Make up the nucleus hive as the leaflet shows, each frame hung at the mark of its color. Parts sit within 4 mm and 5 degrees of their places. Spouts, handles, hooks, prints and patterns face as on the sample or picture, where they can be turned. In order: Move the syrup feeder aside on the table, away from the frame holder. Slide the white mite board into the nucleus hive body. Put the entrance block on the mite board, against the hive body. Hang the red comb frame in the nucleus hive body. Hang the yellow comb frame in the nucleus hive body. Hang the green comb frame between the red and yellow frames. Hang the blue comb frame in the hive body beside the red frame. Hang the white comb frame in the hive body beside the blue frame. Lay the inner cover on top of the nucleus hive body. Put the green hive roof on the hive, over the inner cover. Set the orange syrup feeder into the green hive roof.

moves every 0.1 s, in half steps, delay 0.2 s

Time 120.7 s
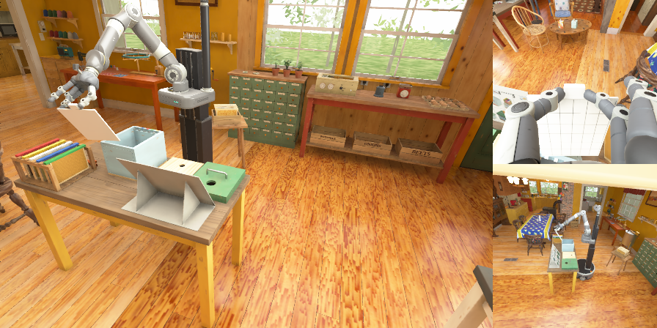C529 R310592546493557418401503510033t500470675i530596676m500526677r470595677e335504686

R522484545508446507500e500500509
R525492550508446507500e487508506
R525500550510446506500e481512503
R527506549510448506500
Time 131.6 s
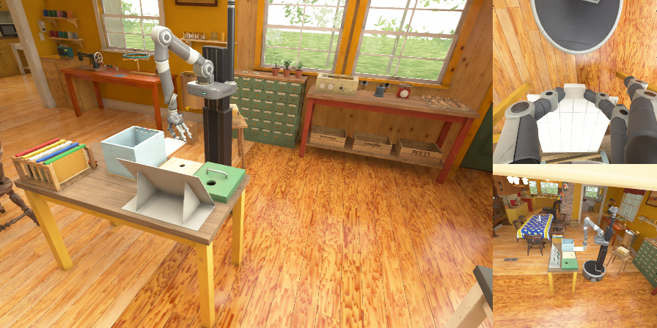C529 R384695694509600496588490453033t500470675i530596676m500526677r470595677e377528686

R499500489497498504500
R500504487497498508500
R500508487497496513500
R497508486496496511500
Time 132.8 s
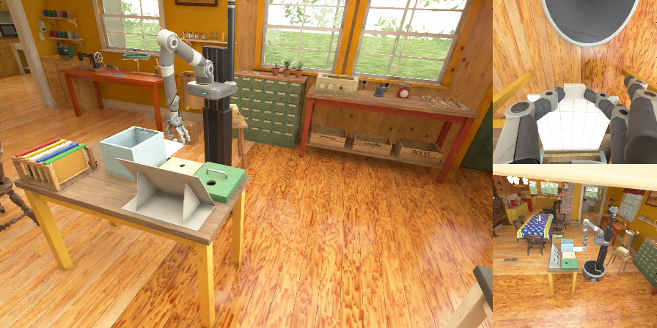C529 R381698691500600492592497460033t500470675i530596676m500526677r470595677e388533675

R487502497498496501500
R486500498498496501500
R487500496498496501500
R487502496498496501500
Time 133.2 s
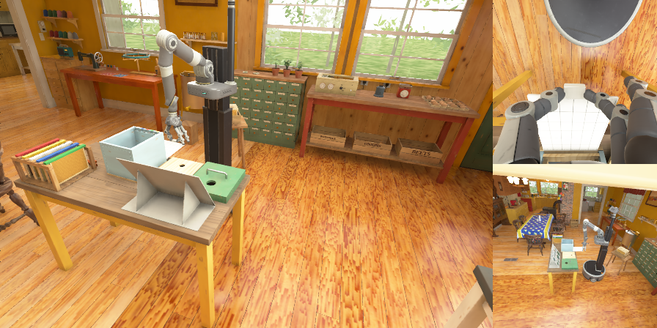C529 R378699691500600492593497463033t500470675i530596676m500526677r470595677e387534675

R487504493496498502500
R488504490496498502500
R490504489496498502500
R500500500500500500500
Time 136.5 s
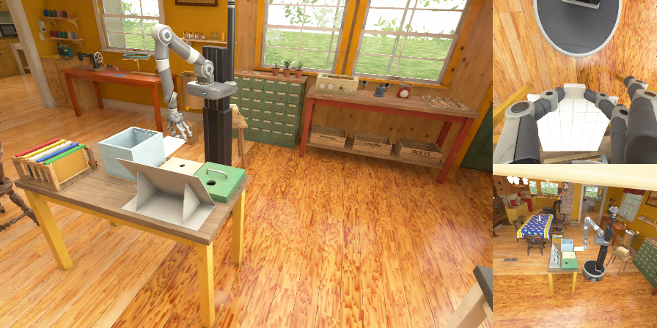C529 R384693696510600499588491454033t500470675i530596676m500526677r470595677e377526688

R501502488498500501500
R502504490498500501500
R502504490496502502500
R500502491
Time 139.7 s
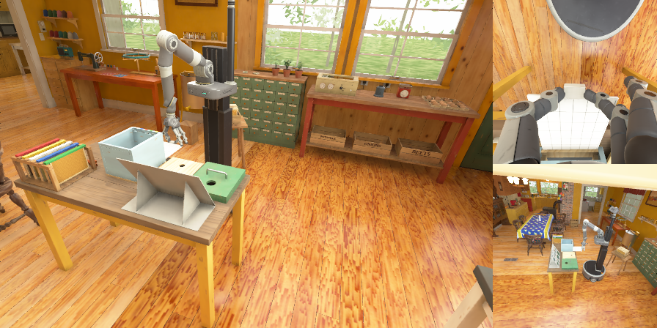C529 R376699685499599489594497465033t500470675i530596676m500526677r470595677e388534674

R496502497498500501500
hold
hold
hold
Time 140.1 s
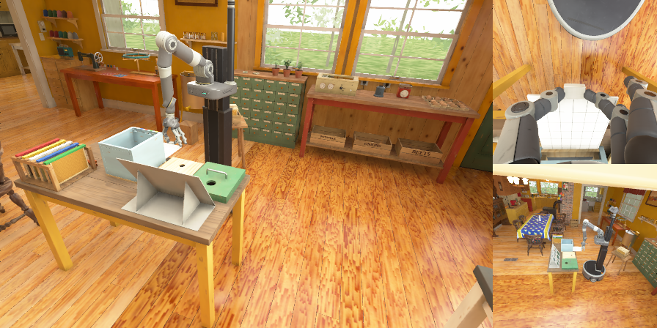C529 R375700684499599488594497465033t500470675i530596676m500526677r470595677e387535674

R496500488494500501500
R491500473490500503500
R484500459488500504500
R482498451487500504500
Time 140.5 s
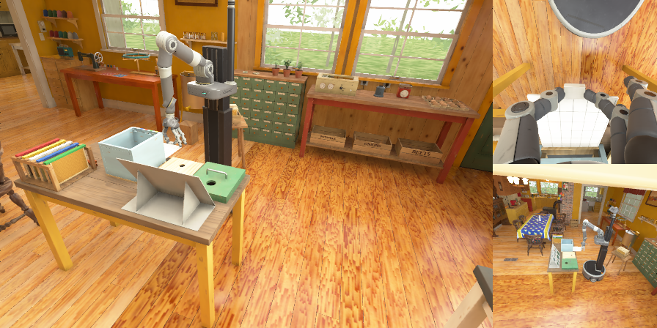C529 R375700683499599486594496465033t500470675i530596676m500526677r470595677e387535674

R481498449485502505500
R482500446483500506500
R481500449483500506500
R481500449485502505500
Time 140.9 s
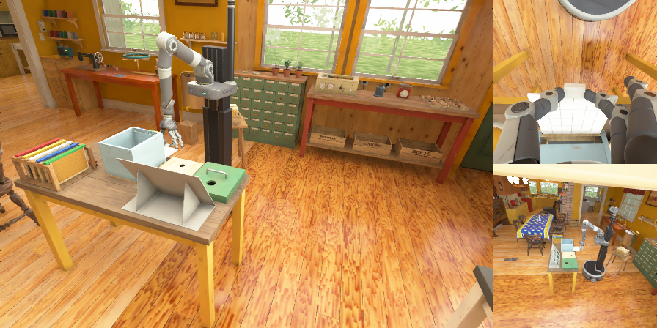C529 R370700672495597476594496465033t500470675i530596676m500526677r470595677e388536673

R481500449485500505500
R480498447483500506500
R480498447483500506500
R481500449485500505500
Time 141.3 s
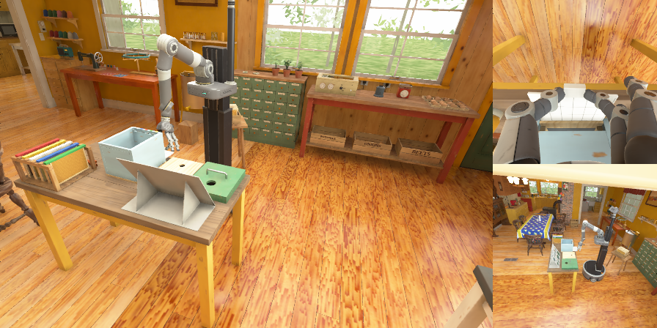C529 R366700660491593466594496465033t500470675i530596676m500526677r470595677e388539671

R483500453485502505500
R486500458487502504500
R489498470489500505500
R492498479493500504500
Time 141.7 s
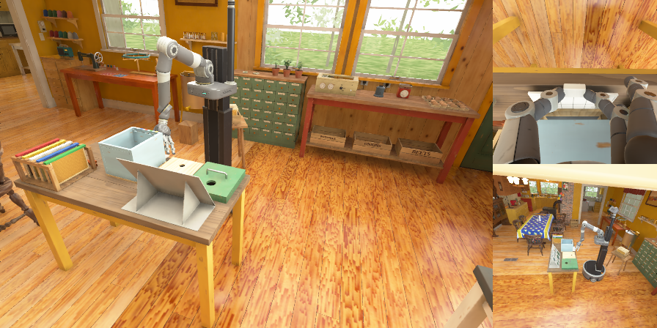C529 R362700650487589457594496465033t500470675i530596676m500526677r470595677e388542669

R496500488494500501500
R498500492t500519494i500499500m500471488
R498500496498500501500t500506498m500490497
Rt500499500i500501500m500501500
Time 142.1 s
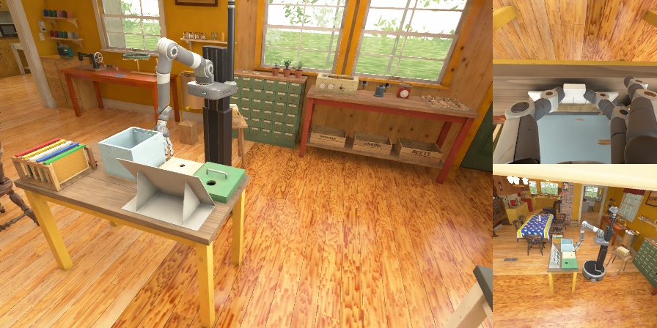C529 R360701644486587452594496465033t500470675i530596676m500526677r470595677e388544669

Rt500498500i500501500m500502500
Rt500497500m500503500
Rt500496500m500503500
Rt500496500
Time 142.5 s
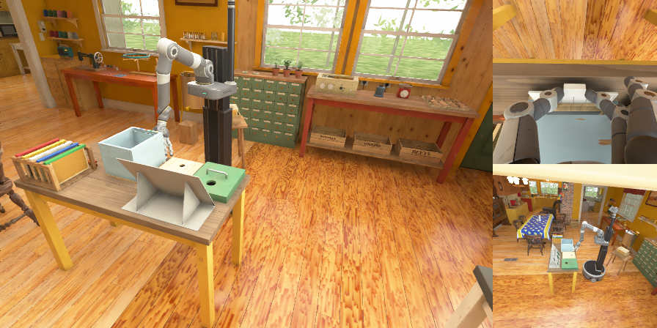C529 R360700644485587452594497465038t500468675i530596676m500529678r470595677e388544668

Rt500498500i500506497m500503500r500507497
Ri500515491m500503500r500517491
Ri500521487r500521487
Rt500499500i500520486r500519487
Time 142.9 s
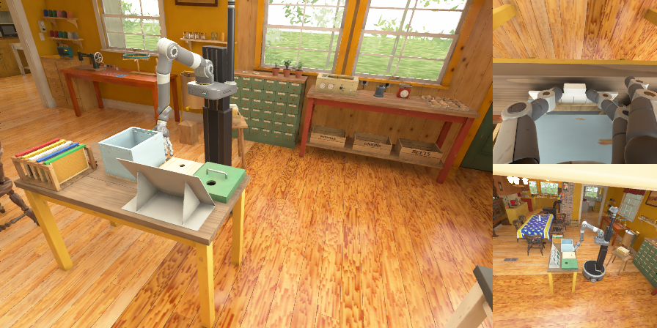C529 R360700644485586452594497465044t500464675i530599675m500532678r470598675e388544668

Ri500513490m500501500r500513491
Ri500508493r500509493
R501498502r500505496
R504488509501500502500r500503497
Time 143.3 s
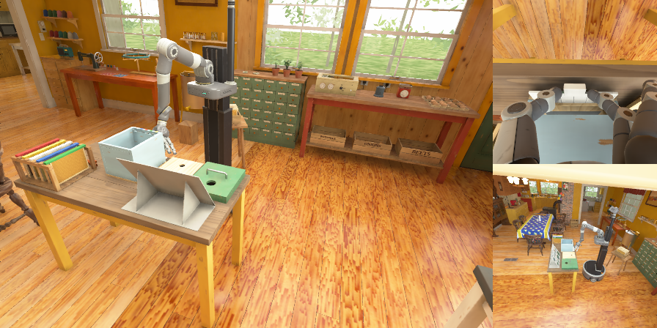C529 R360700644485586452594497465047t500464675i530620661m500534678r470619662e388544668

R507478519502500504500t500503500i500502499m500496500
R511478526502500504500t500511500m500488500
R512486532502500504500
R511498530t500511500m500488500
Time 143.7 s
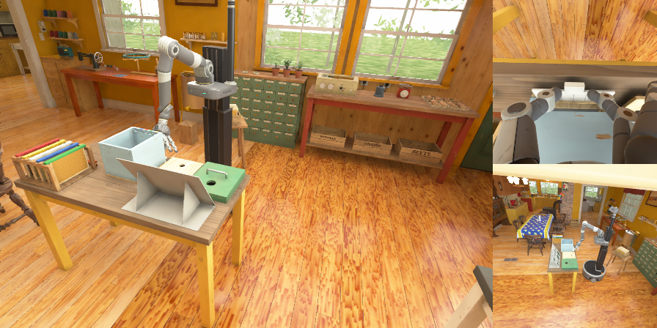C529 R361697647484587453594498465044t500465675i530625656m500532678r470622660e390541669

R509508527t500511500m500495500
R504514513t500504500m500495500
R499516498t500504500m500496500
R495514485t500501500m500496499r500503497
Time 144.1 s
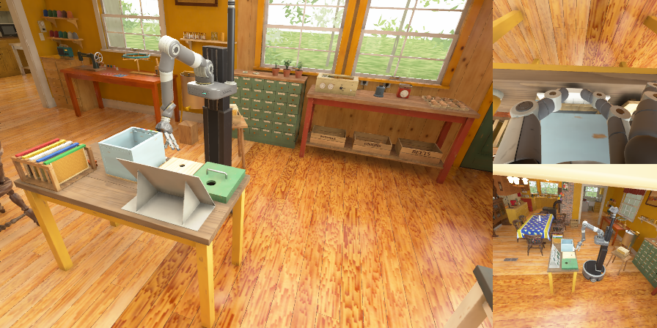C529 R363697653483587453594500465019t500478675i530623658m500520678r470621660e391541669

R491512478t500509497i500499501m500486494r500500499
R490506471t500501500i500501498m500497499r500503497
R487500466t500508498i500499501m500488496r500502499
R489498465t500509496i500495504m500487495r500498501
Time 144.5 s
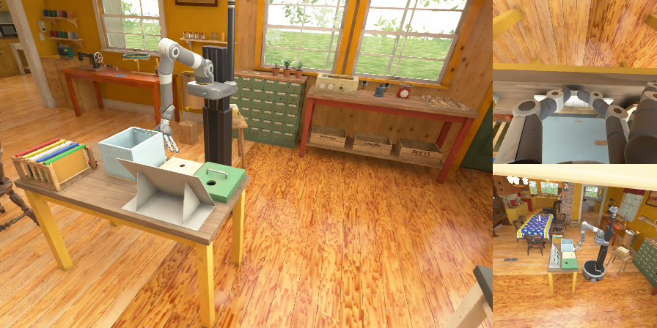C529 R362700649483587453594500465006t500482674i530623659m500511675r470619662e391544667

R489500470t500510496i500492506m500486494r500494505
R493500472t500497502i500505496m500511505r500505495
R495500480r500507494
R497498486t500497502r500505496
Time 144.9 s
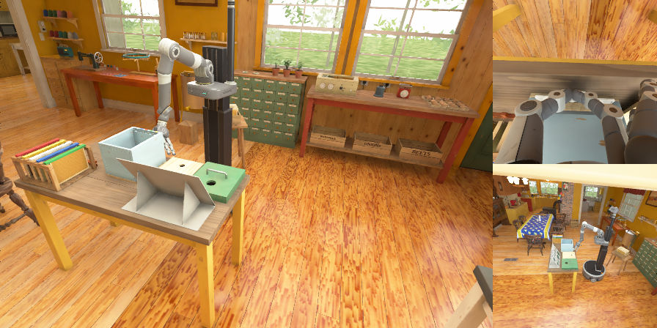C529 R359700642483587453594500465000t500485674i530616664m500504673r470617664e391544667

R496500493r500505496
Ri500503497r500504496
R499500498m500502500
Rm500502500r500503497
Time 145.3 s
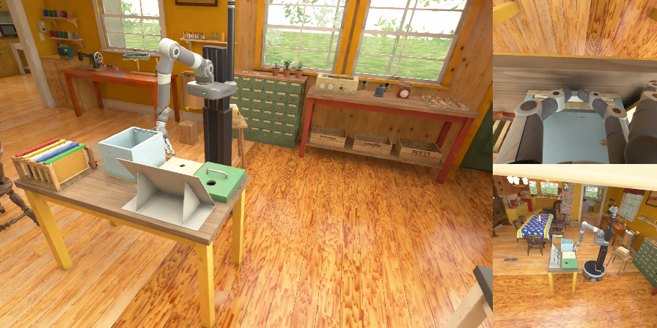C529 R359700640483587453594500465010t500482676i530622659m500515678r470623659e392544667

Rr500503497
R501498502m500503501
R504494512r500505496
R504488525t500495500m500506501
R489478537t500491500m500508500r500504497
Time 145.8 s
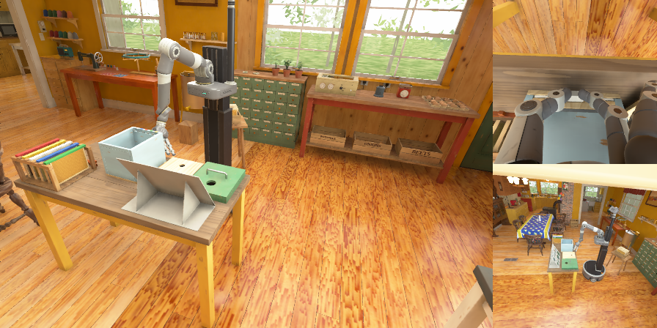C529 R359700640483587453594500465012t500482676i530622659m500517678r470621660e392544667

R465468542
R440462541
R425458538r500499501
R417458535
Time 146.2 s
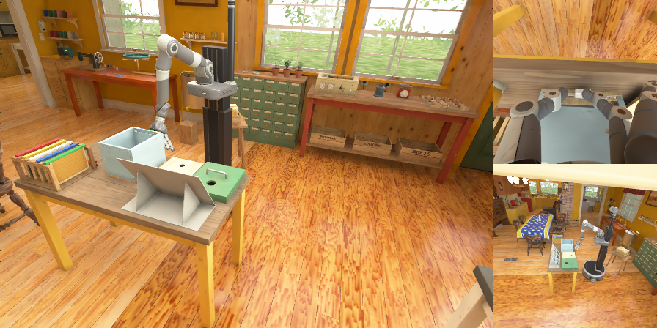C529 R354694648482587453594500465026t500474676i530622659m500524678r470625657e389539671

R414460534
R414462534
R414462534e463478547
R411464533500502500500
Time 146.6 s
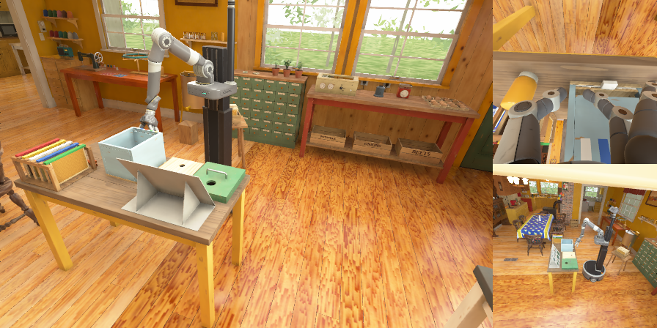C529 R336685656483587453594500465029t500473676i530622659m500525678r470625657e378532682

R411468531499504498500
R409470523501506497500
R408472513503508496500
R411474488502510495500
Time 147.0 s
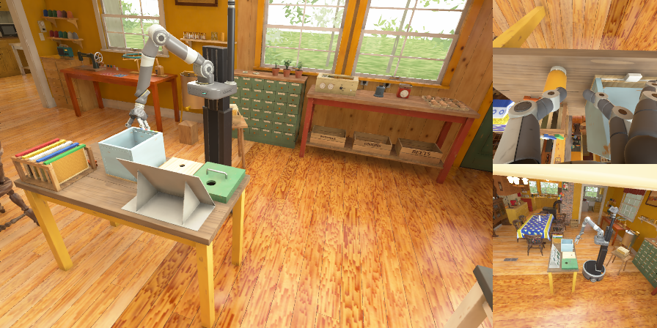C529 R316678664483587453593499463029t500473676i530622659m500525678r470625657e370528693

R418478461502510495500
R428488440501508497500
R439502428501506497500
R452520421
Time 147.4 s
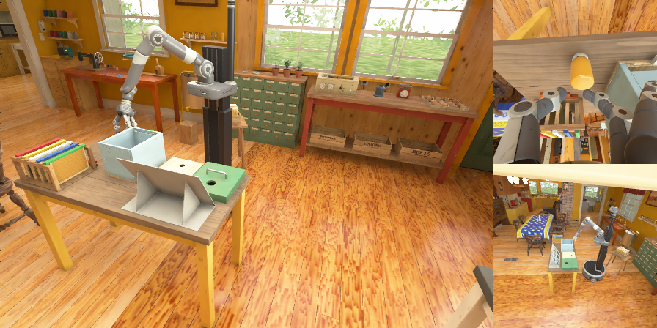C529 R297672659483588456590496457029t500473676i530622659m500525678r470625657e365529697

R463534427
R477536440
R487532455
R493524472
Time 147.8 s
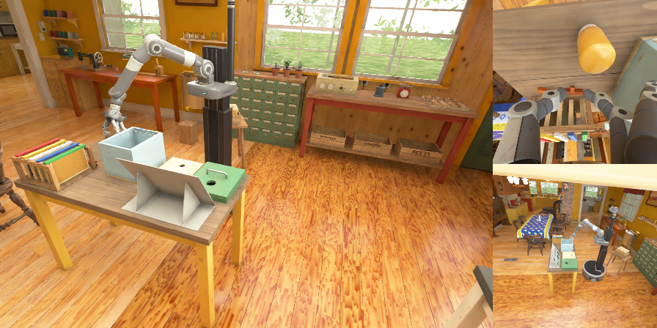C529 R286677643484589456589495455029t500473676i530622659m500525678r470625657e362541690

R497516481
R499506489
R500504496
R499502498
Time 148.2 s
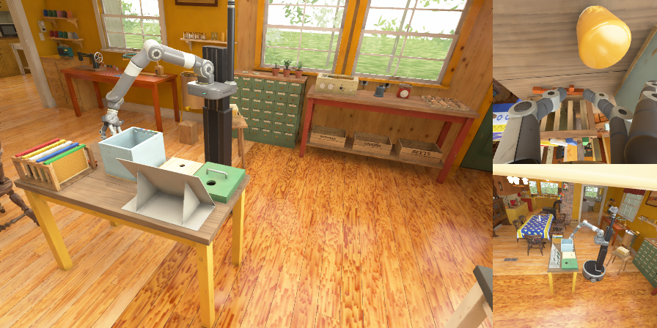C529 R285682637483588456589495455029t500473676i530622659m500525678r470625657e361549686

hold
hold
hold
B504500500
B517500500
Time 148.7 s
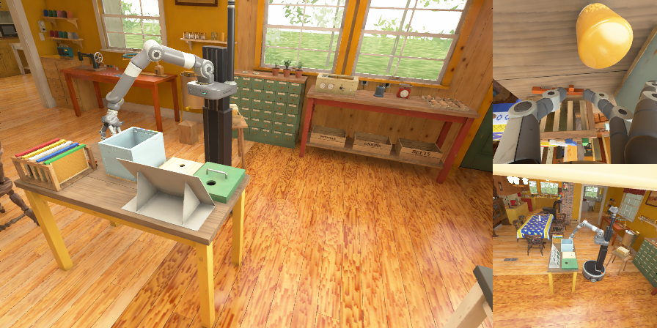C529 R285682637483588456589495455029t500473676i530622659m500525678r470625657e361549686

B532500500
B541500499
B540500499
B530500500
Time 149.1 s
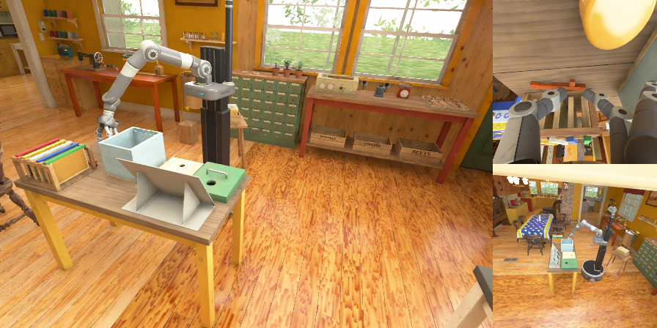C529 R280682629483588456589495455029t500473676i530622659m500525678r470625657e357549680

B514500500
hold
hold
R500498500
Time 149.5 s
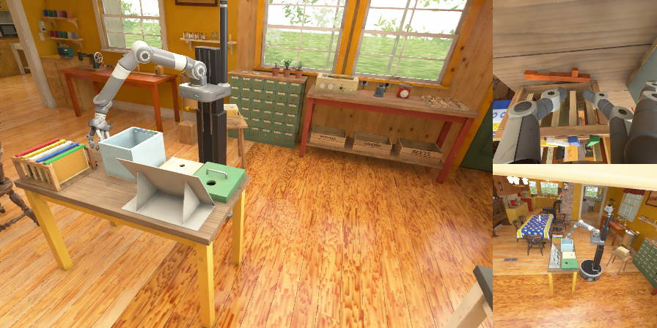C529 R274683620483588456589495455029t500473676i530622659m500525678r470625657e351549669

hold
hold
hold
hold
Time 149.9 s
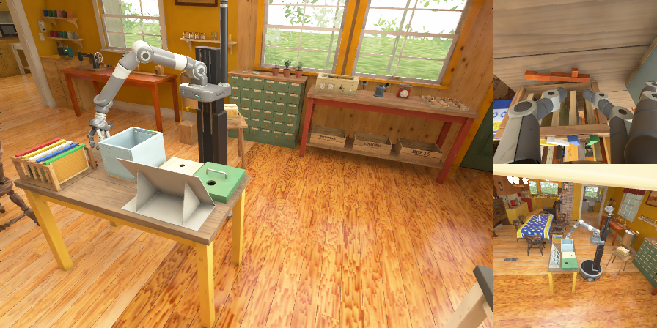C529 R274683620483588456589495455029t500473676i530622659m500525678r470625657e351549669

hold
R503510501500502500500
R505520502501502497500
R504528500501504497500
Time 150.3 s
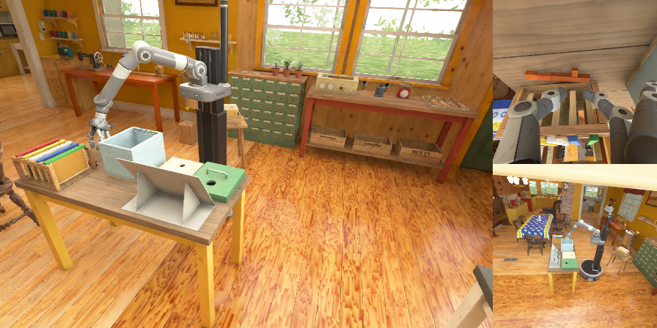C529 R274683620483588456589495455029t500473676i530622659m500525678r470625657e351549669

R499528498501504497500
R499524498
R498514496
R499508498
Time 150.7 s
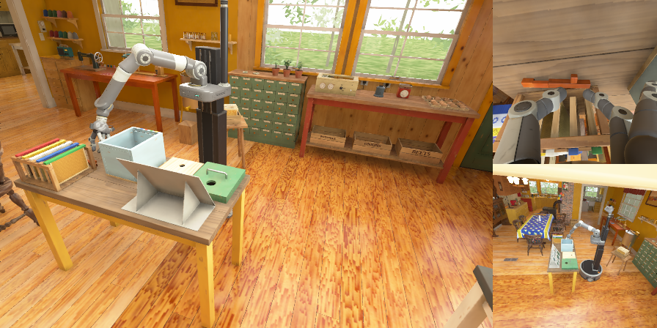C529 R274688620484589457588493453029t500473676i530622659m500525678r470625657e350553668

R499504498
hold
hold
hold
